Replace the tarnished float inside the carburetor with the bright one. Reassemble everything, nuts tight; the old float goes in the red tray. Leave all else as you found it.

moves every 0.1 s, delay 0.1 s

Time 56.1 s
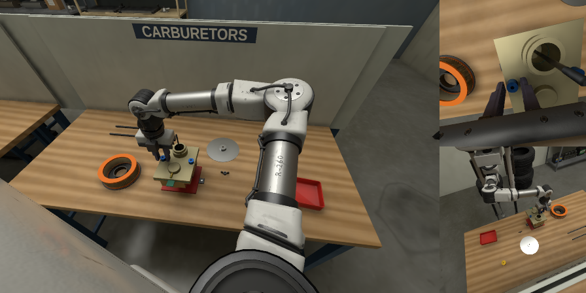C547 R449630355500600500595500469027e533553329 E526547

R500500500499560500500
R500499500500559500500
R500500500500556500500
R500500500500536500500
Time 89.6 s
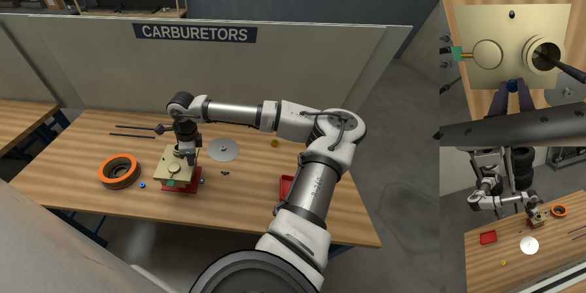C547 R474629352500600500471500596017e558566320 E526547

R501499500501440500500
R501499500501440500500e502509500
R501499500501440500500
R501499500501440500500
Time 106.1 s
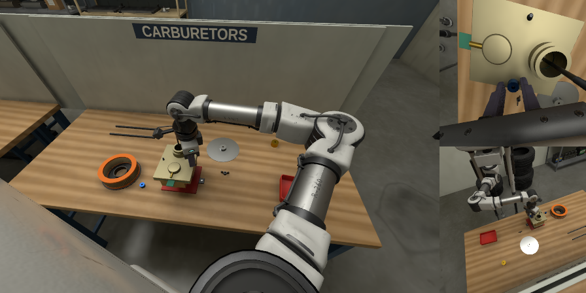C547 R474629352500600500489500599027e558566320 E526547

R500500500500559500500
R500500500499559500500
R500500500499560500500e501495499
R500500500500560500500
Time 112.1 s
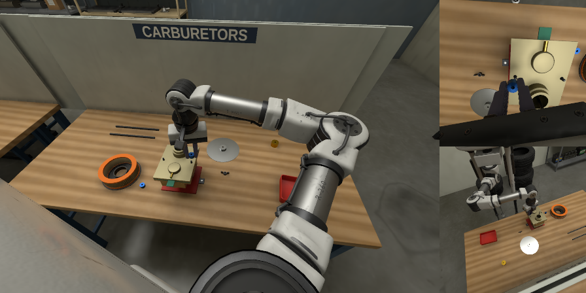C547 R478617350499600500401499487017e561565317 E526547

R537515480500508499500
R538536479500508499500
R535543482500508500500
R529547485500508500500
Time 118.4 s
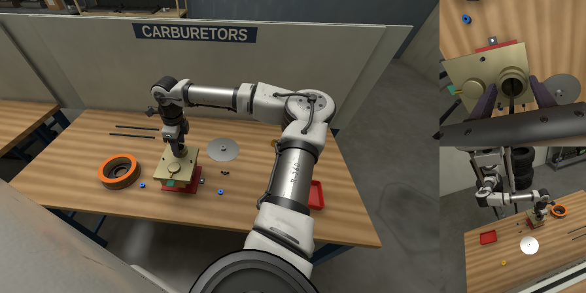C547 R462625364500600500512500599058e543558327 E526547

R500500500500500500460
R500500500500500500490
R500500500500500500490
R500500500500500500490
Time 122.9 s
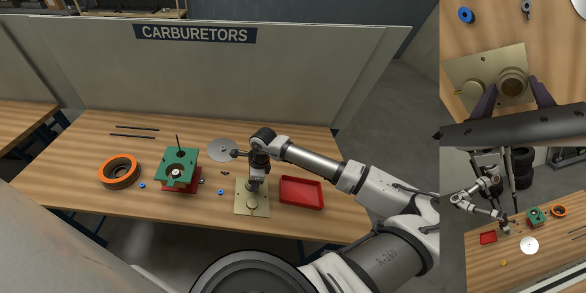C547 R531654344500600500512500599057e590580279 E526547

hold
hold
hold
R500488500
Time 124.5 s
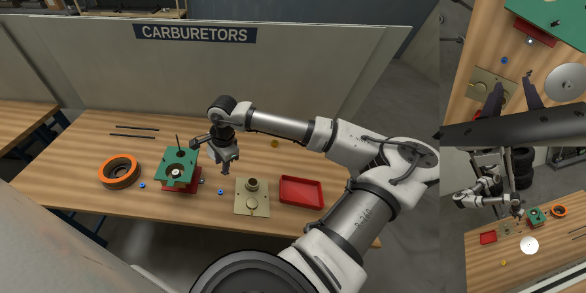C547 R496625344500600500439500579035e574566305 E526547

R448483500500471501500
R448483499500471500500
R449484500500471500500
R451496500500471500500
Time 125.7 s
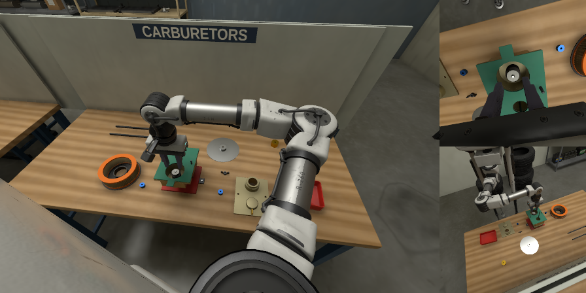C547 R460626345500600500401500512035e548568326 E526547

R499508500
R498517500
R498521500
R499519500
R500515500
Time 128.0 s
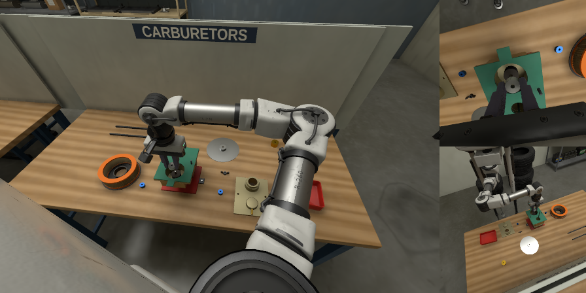C547 R456623344500600500401500512025e542565328 E526547

R452503485
R450513484
R450516484
R453522485
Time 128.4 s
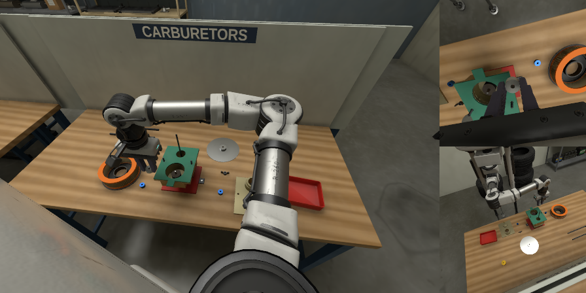C547 R437625338501600500401501512025e524566334 E526547

R457528486e458519508
R464536489e465522505
R472543492500501501500
R481547495
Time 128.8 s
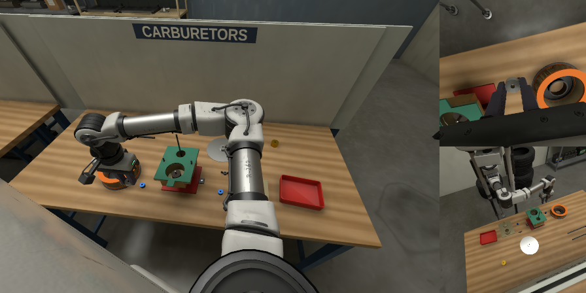C547 R422635333501600500401501512025e511571337 E526547

R489547497
R495541498
R499531499
R500519500
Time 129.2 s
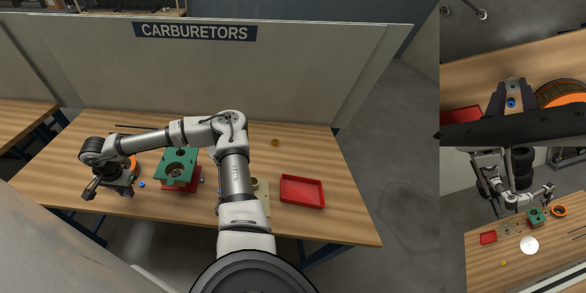C547 R416652332500600500401500513025e505579337 E526547

R500512500
R499506500
R500504500500500500514
hold
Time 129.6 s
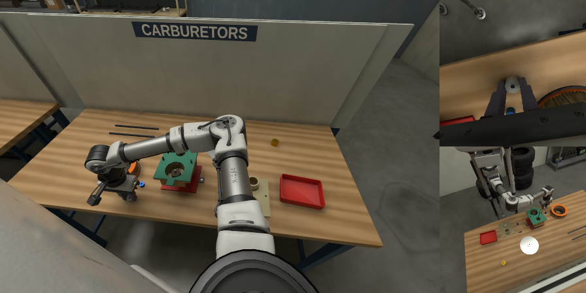C547 R416658331500600500401500513025e504582337 E526547

hold
hold
hold
hold
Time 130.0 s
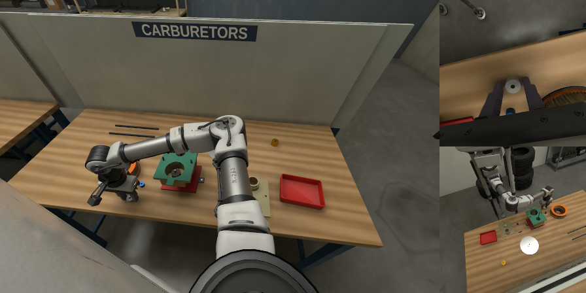C547 R416659331500600500401500513039e504582337 E526547

R500500500
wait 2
R500488500
R500475500
R501460500
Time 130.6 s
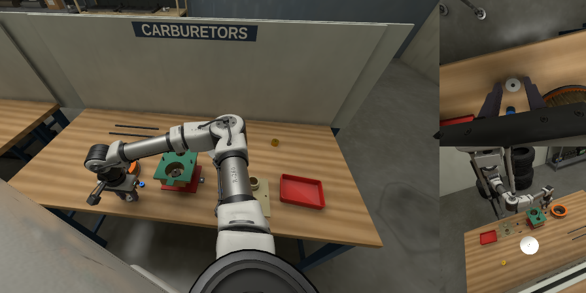C547 R416654332500600500401500513039e505580337 E526547

R504452501
R510449503
R518451505
R528457508
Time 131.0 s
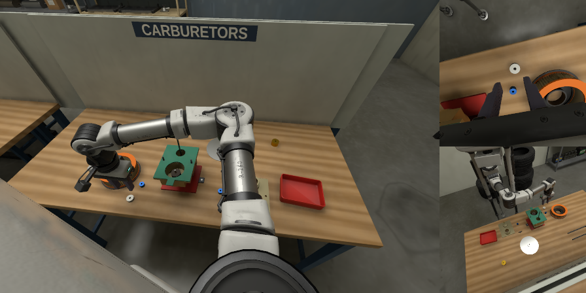C547 R419637332499600500401499513039e507572337 E526547

R536463511
R543472514
R547480515
R550487516500499499500
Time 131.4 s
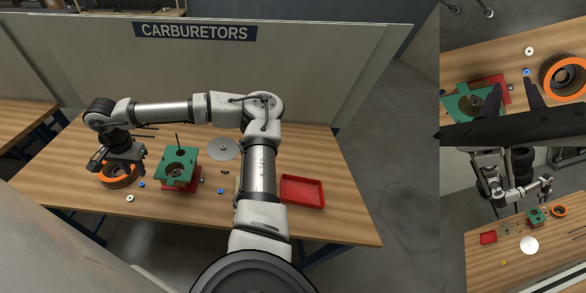C547 R434623337499600500401499513039e522564335 E526547

R550490516
R549496516
R545502515
R530513510
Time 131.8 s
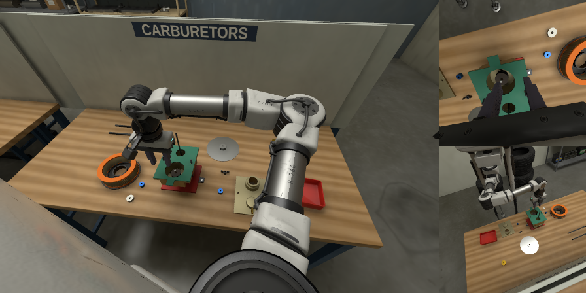C547 R454620343500600500401500512039e541562329 E526547

R514520505
R503516501
hold
hold
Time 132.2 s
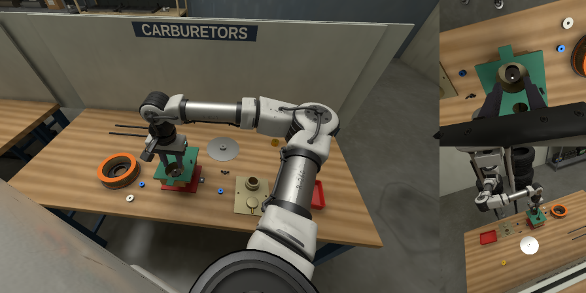C547 R460625345500600500401500512039e548566326 E526547

R500500500
R500502500
R500510500
R499517500
R499522500
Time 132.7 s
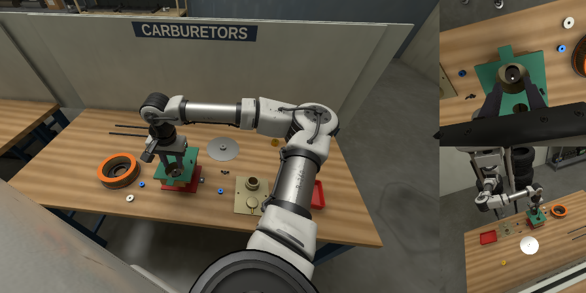C547 R460628345500600500401500512039e547567326 E526547

R500521500
R500516500
R500511500
R500507500
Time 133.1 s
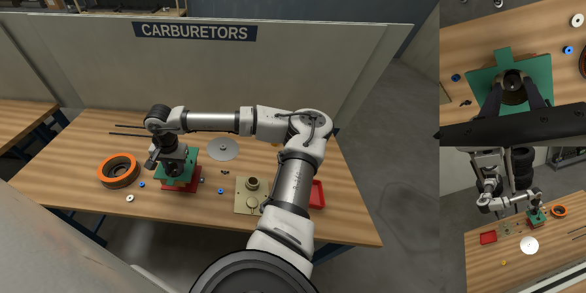C547 R460635345500600500401500512039e547570327 E526547

R500505500
hold
hold
R500499500500500500497
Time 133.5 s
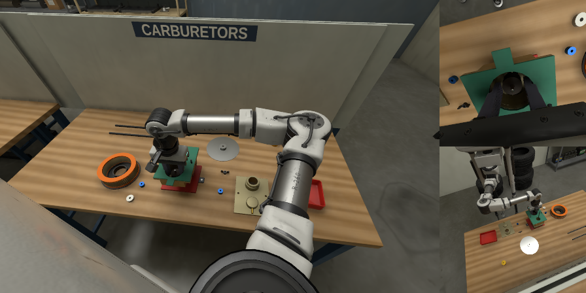C547 R460637345500600500401500512039e547571327 E526547

hold
hold
hold
R500500500500500500497
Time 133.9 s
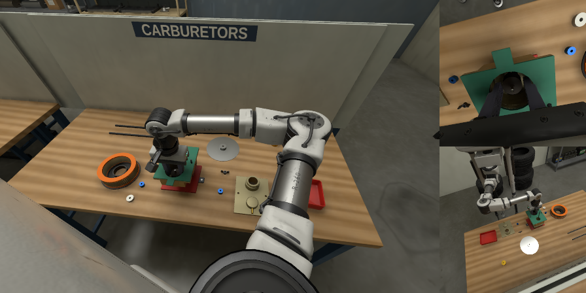C547 R460637345500600500401500512036e547571327 E526547

hold
R500500500500500500497
hold
hold
R500500500500500500497
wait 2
R500490500
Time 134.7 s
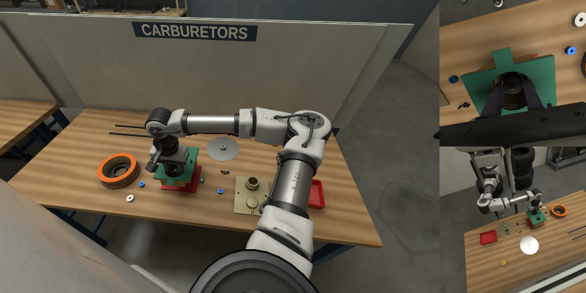C547 R460637345500600500401500512033e547571327 E526547

R500480500
R500473500
R501471500
R504468499
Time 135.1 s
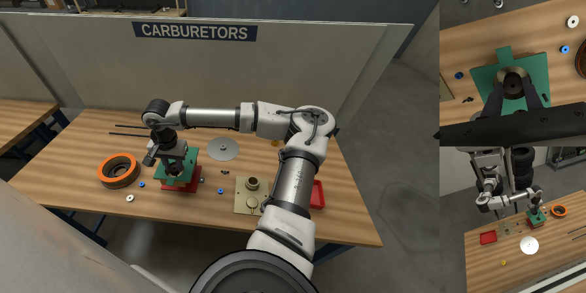C547 R460627345500600500401500512033e548566326 E526547

R511466499500501500500
R528475499
R545488499500502500500
R555500498
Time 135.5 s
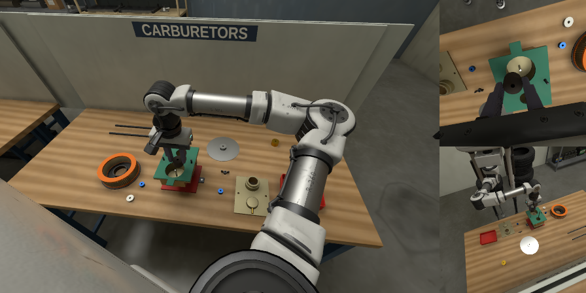C547 R470617344500600500401500514033e557562320 E526547

R556506498499502500500
R556509498
R556510498500502500500
R557510497500502499500
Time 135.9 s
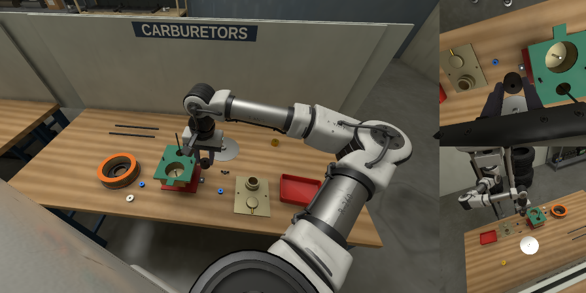C547 R493620343499600500401499516033e574565304 E526547

R557509497500502499500
R556509498500502499500
R556509498
R556509498500502500500
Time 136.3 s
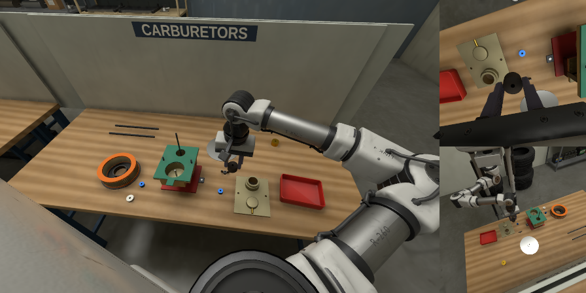C547 R513623342500600500402500518033e584568291 E526547

R557509498
R557509497500502499500
R556509497500502499500
R556508498
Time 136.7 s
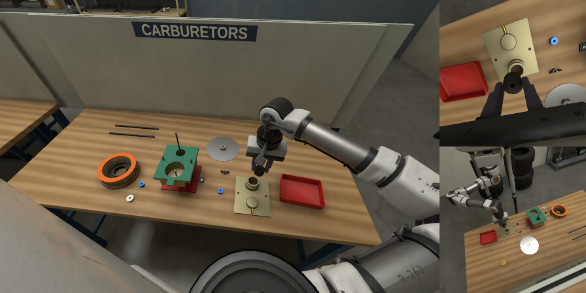C547 R539628340500600500402500521033e593572269 E526547

R556508498500502500500
R557508498
R556510497500502499500
R554513497500502499500
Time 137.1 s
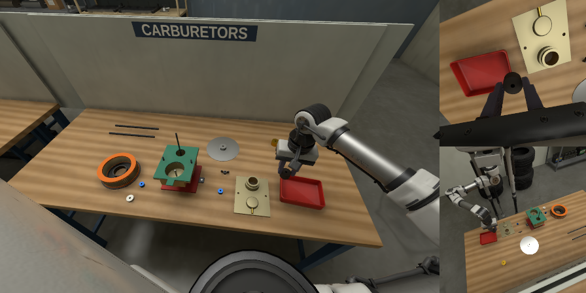C547 R559631339499600500403499523033e595574259 E526547

R549516498
R533521499500501500500
R516524499500501500500
R504517500
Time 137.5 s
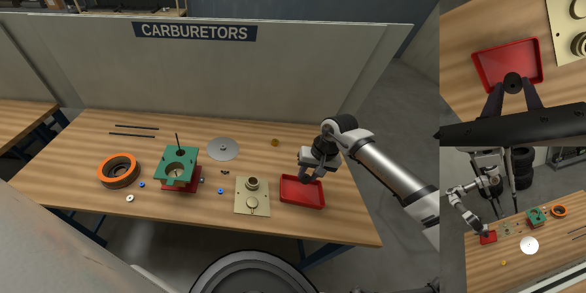C547 R576639338499600500403499525033e596578251 E526547

hold
hold
R500499500
R500502500500500499490
R500512499500500499490
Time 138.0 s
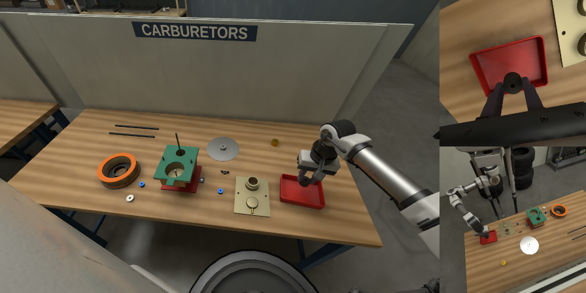C547 R576641338499600500403499525033e596579251 E526547

R500523498500500500490
R500527498
R500524500
R500517500
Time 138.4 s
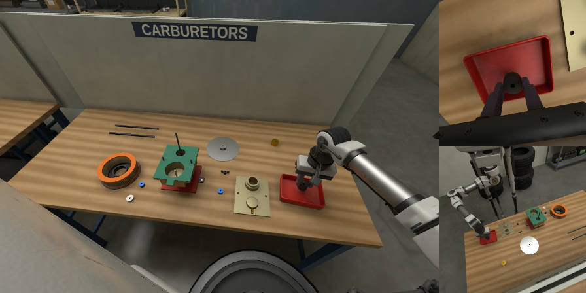C547 R576650338500600500403500525033e596583251 E526547

R500512500
R500507500
R500504500500500500513
hold
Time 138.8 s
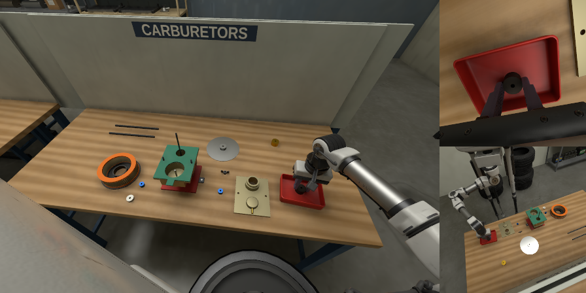C547 R576654338500600500403500525040e595585251 E526547

hold
hold
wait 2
R500488500
R500475502
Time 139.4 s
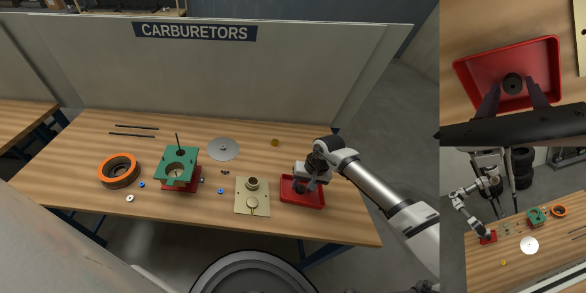C547 R576654338500600500403500525046e595585251 E526547

R498466512500502500500
R495467525500504500503
R493477541500505500500
R491488552500505500500
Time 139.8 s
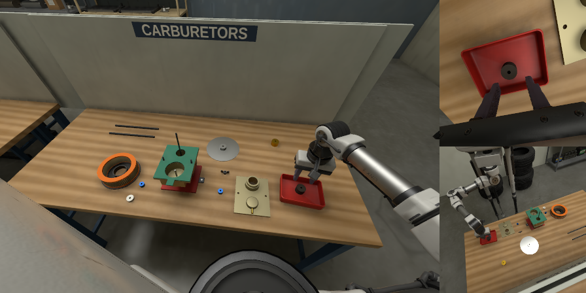C547 R575643342500600500404500528046e595579255 E526547

R490494557500505500500
R490495558500505500500
R491495558501506500500
R491495559501506500500
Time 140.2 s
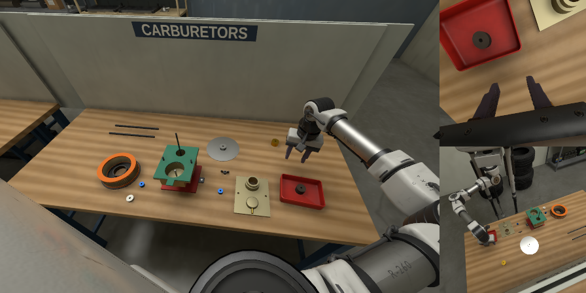C547 R571639367500600499406500535049e588577283 E526547

R491495559501505500500
R490495559501505500500
R491499557501505500500
R492504553501505499500
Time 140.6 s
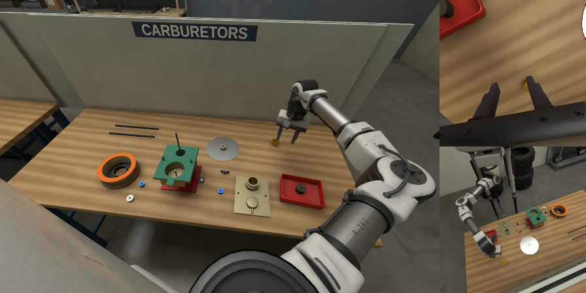C547 R568637388499600499409500541049e579576299 E526547

R495515536500504499500
R498523518
R501519505501501500500
hold
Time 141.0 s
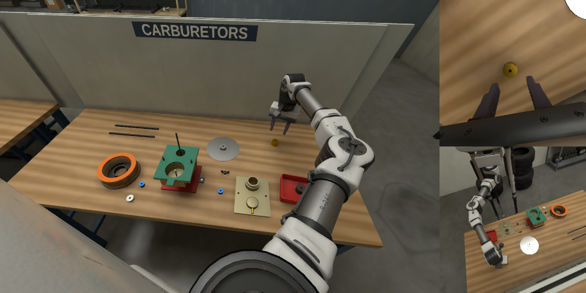C547 R566642403500600499411500546049e566579314 E526547

hold
hold
R500508495
R500516491
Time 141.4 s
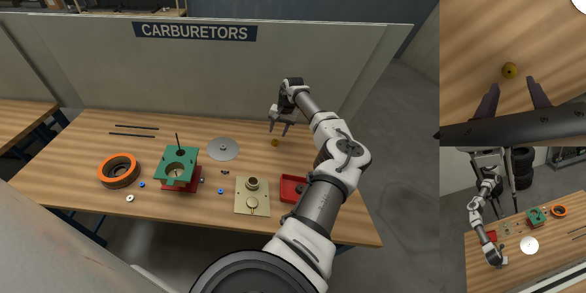C547 R566644404500600500411500546049e567580313 E526547

R500522492
R500522496
R499518500
R500513500
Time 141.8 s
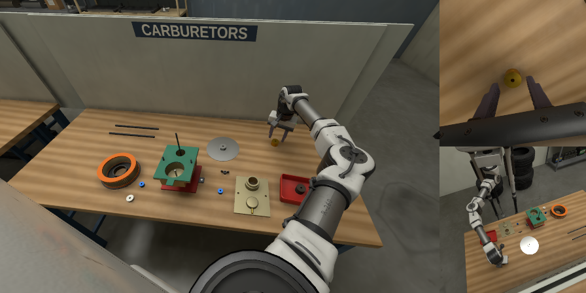C547 R566651401500600500411500546049e568584312 E526547

R500508500
R500504500
R500502500
hold
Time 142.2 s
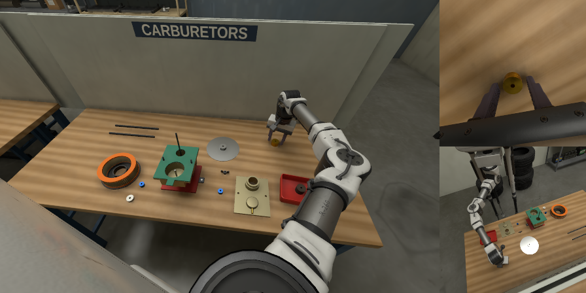C547 R566655401500600500411500546049e568586312 E526547

R500500500500500500497
hold
hold
hold
R500500500500500500497
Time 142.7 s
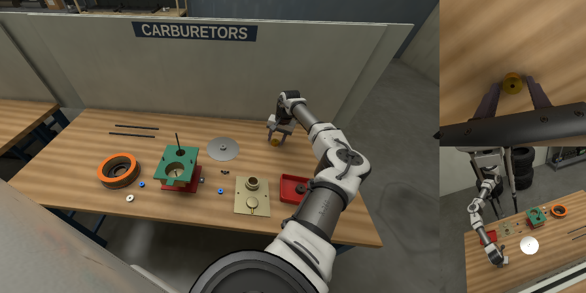C547 R566655401500600500411500546046e568586312 E526547

hold
R500500500500500500497
hold
R500500500500500500497
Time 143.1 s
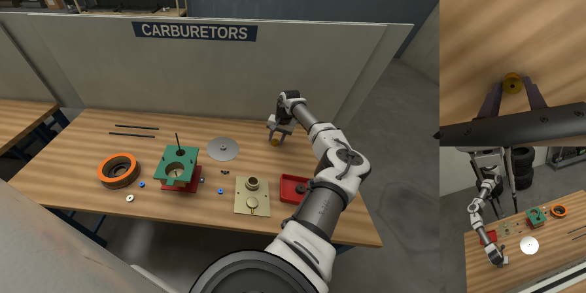C547 R566655401500600500411500546040e568586312 E526547

hold
R500500500500500500497
hold
R500500500500500500497
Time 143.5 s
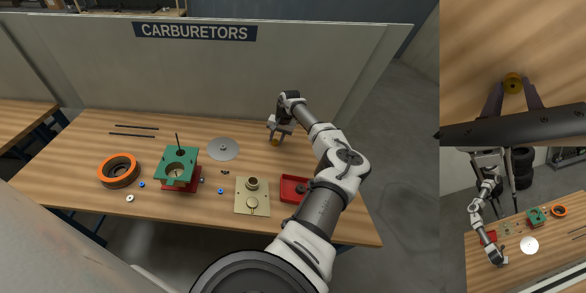C547 R566655401500600500411500546033e568586312 E526547

hold
R500500500500500500497
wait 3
R498486499
R493472496500499500500
R479466488500497500500
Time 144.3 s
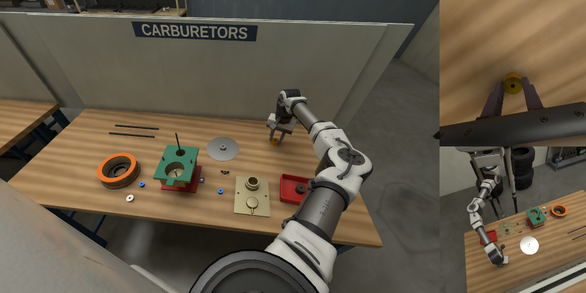C547 R565652401500600500411500546033e568585311 E526547

R464472480500496500500
R454478475500496500500
R451481474499495500500
R450482473499495500500
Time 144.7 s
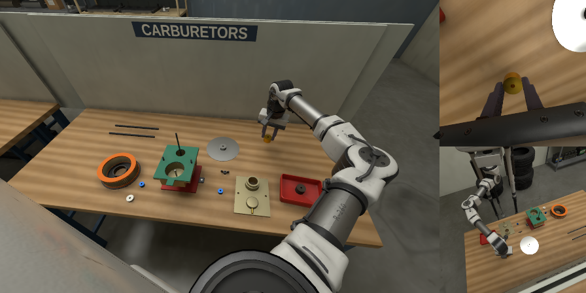C547 R548640392500600500409500541033e574577306 E526547

R450482473499496500500
R450483473500496500500
R450483473500495501500
R451482473499495501500
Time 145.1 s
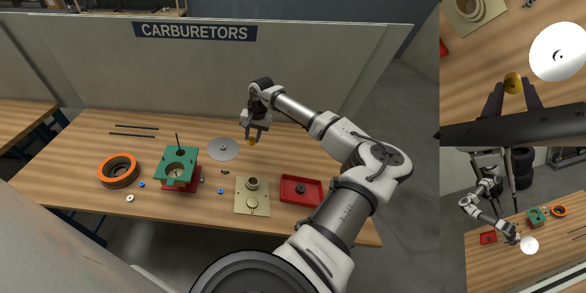C547 R531634382501600501407501536033e575574304 E526547

R451482473499496501500
R450482473499496500500
R450483473500495500500
R450483473500495500500
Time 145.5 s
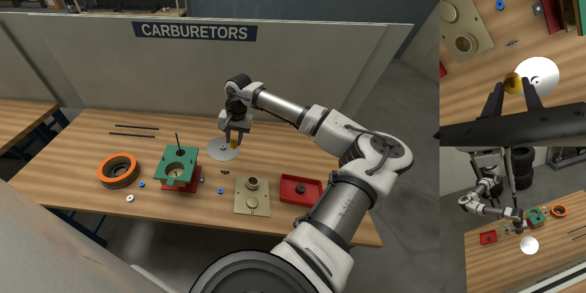C547 R508625370501600500404501529033e572568307 E526547

R451483473499495501500
R451482473499496501500
R451482473499496501500
R451482473500495500500
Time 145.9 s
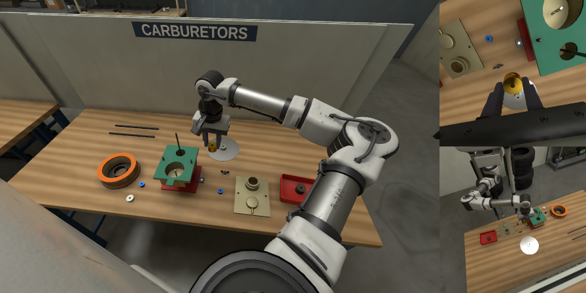C547 R490619361500600500403500524033e567565312 E526547

R451483474500495500500
R450485473500495500500
R452491474499496500500
R460510478499496501500e474506519
